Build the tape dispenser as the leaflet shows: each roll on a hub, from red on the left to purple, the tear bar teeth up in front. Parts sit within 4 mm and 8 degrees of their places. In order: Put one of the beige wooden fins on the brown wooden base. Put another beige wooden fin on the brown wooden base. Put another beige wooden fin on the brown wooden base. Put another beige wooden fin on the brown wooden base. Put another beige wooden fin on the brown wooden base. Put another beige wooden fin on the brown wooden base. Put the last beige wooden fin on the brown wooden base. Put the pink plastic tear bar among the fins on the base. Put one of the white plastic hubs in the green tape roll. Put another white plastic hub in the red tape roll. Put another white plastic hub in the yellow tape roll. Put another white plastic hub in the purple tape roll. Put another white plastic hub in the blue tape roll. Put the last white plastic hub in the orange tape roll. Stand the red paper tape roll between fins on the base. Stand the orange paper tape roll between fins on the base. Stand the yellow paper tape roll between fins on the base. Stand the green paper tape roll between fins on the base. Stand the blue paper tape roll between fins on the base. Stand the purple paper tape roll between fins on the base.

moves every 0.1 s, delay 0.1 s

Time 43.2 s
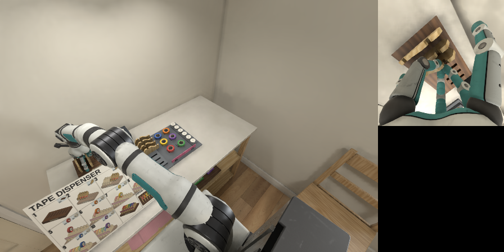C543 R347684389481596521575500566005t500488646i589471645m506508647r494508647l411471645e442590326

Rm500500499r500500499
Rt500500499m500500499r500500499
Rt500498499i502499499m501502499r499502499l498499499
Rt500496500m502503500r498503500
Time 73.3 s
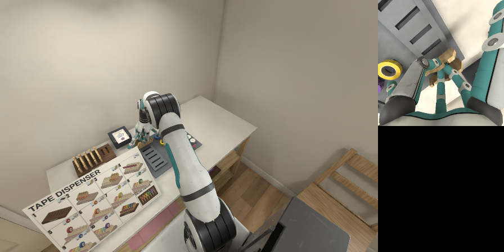C543 R425684419481597483433500575010t500486647i613464629m507510647r493510647l388463630e478574350

R495459497500505500500t500526481m486480483r513482484l506502505
R487453495500510500500i494502505l506502505
R473466491500519501500i494502505l506502505
R462484488499528501500t500523483i494502505r512483486l506502505
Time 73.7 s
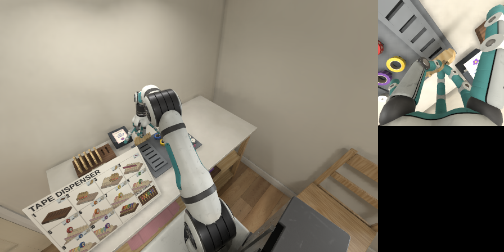C543 R422669418480597485439500580005t500490646i607466634m506509646r494509645l393465634e479567345

R457494486499532502500i494502504l506502504
R456496486500533502500i494502504m487481485l506502504
R456496486500533502500i493502504l506502504
R456496486500533502500i493502504l506502504
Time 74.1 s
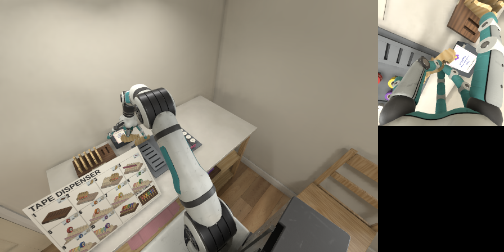C543 R404665413473596495481500598005t500490646i600468640m506509646r494509645l401468640e474563339

R457496486500533502500
R457496486500533502500i495502503
R456496486500533502500
R456497486500532502500
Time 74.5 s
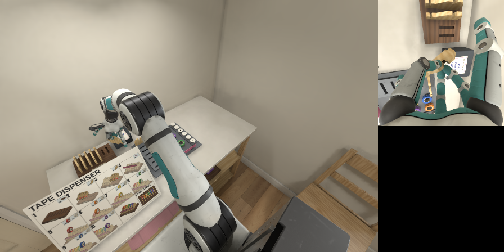C543 R384664407472596509530500596005t500490646i593470643m506508646r494509645l406470643e466564333

R457496487500532502500
R462498488500530502500
R475506492500520501500
R490514496500509501500
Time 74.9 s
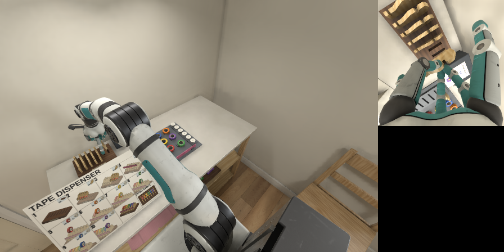C543 R366663402477595521570501572005t500490646i591471645m506509646r494509645l406470644e456570329

R499511499
hold
hold
hold
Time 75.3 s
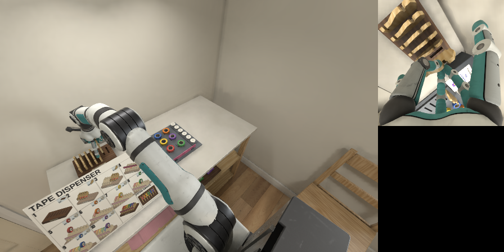C543 R363667401478595522575502566005t500490646i591471645m506509646r494509645l406470644e453574329

hold
Ri499500500m488480484
hold
R502499501
R503499501
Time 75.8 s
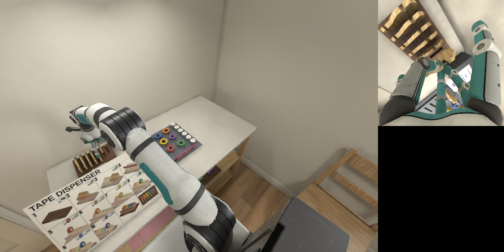C543 R362667401478595522575502566005t500490646i590471645m506508646r494509645l406470644e453573329

hold
hold
hold
R501514500502501501500
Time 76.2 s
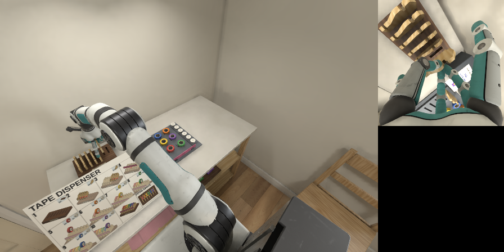C543 R363667402478595522575502566005t500490646i590471645m506508646r494509645l406470644e453573329

R501528500504501502500
R502531499504501502500
R502523499
R502514500501500501500
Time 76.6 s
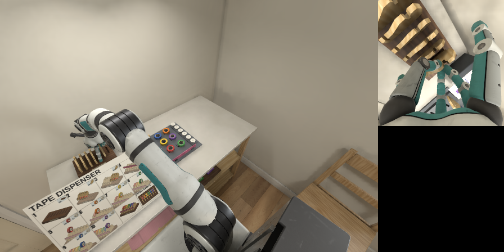C543 R363678402477593527576500565005t500490646i590471645m506508646r494509645l406470644e452575329

R501507500
R502502499
R503501498
R502503500498500498500
